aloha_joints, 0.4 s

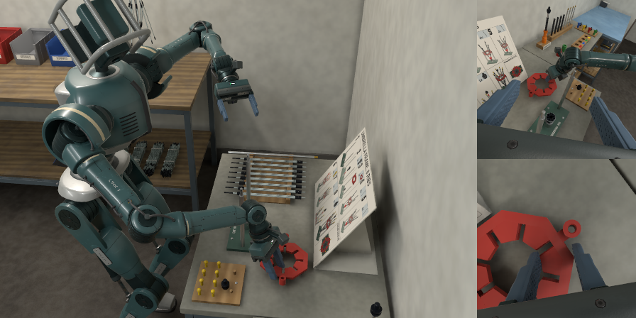R joints 58 24 -70 65 -138 70 56, 621 -183 39, 37 -9 -92, -22 -98 0, 41. L joints 110 75 -105 135 -92 24 10, 423 120 370, 52 -75 -41, -82 -57 0, 90. Torso joints 371. Base. Camera 828 -1162 1149, -25 78 -58, 95 30 -2
[1.922, 1.309, -1.830, 2.355, -1.600, 0.423, 0.168, 0.82, 1.009, 0.411, -1.218, 1.143, -2.402, 1.218, 0.969, 0.37, 0.371, 0.000, 0.000, 0.000]

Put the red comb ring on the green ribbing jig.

[1.922, 1.309, -1.830, 2.355, -1.600, 0.423, 0.168, 0.82, 1.146, 0.478, -1.157, 1.323, -2.308, 1.446, 0.972, 0.01, 0.371, 0.000, 0.000, 0.000]
